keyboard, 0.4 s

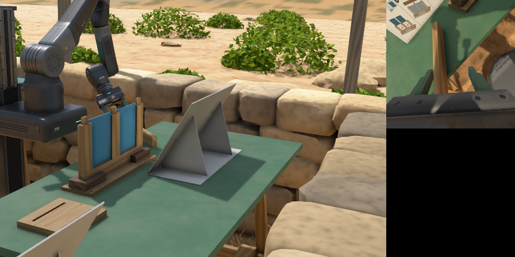R -278 534 2045, 54 69 -48, -83 35 -43, 72. Base. Camera 615, 1 27 96, 100 -4 0

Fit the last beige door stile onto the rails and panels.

> d61 f7 w8 k7 q3 j18
